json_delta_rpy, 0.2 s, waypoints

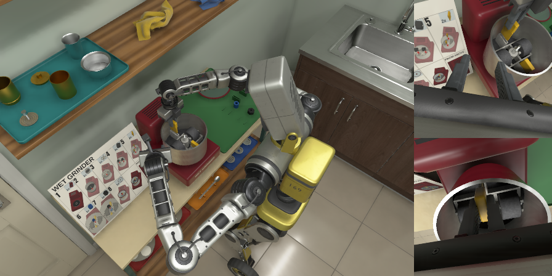R 521 53 235, -1 0 -100, -8 -100 0, 13. L 442 241 325, 55 -54 -64, -70 -71 0, 40. Base. Camera -103 670 1348, 33 -47 -82, -81 -58 0

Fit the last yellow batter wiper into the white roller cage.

{"right": {"position": {"x": 0.0, "y": 0.0, "z": -5.0}, "rotation": {"roll": 0.1, "pitch": -0.1, "yaw": 0.0}, "grip": 0.00}, "left": {"position": {"x": -0.4, "y": 0.3, "z": 0.2}, "rotation": {"roll": 0.1, "pitch": -0.1, "yaw": 0.2}}, "base": {"forward": 0.0, "left": 0.1, "turn_left": 0.0}}
